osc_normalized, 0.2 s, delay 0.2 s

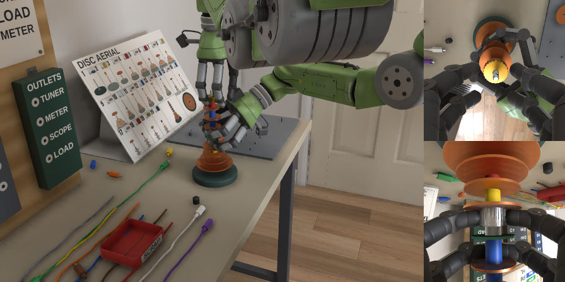R 598 -51 104, 31 80 -51, -93 36 0, 18, tips 18 -18 130, 18 16 130, -18 6 125, -18 -7 126. L 575 -76 208, 0 0 -100, 43 -90 0, 31, tips 19 24 146, 18 -23 147, -18 -23 147, -18 24 147. Base. Camera -74 488 520, 69 -57 -44, -65 -76 -4

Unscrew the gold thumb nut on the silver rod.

[0.000, 0.000, 0.000, 0.000, 0.000, 0.000, 0.95, -0.001, -0.047, 0.026, 0.000, 0.063, 0.048, 0.000, 0.058, 0.036, 0.000, -0.063, 0.039, 0.000, 0.000, 0.000, 0.000, 0.000, 0.000, 0.60, 0.000, -0.031, 0.000, 0.000, 0.033, -0.001, 0.000, 0.033, -0.001, 0.000, -0.031, -0.002, 0.000, 0.000, 0.000]
